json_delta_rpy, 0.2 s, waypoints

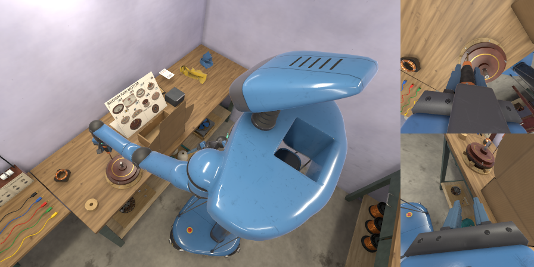R 318 -89 128, 56 63 -55, 81 -26 52, 30. L 706 223 202, 1 -1 -100, -84 -54 -1, 30. Base. Camera -8 502 1380, 25 -51 -83, -80 -58 11

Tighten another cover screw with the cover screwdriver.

{"right": {"position": {"x": 1.0, "y": 0.2, "z": -0.3}, "rotation": {"roll": 0.0, "pitch": 0.1, "yaw": 0.0}}, "left": {"position": {"x": 0.7, "y": -0.7, "z": -4.3}, "rotation": {"roll": 0.9, "pitch": -0.5, "yaw": -30.0}, "grip": 0.00}}
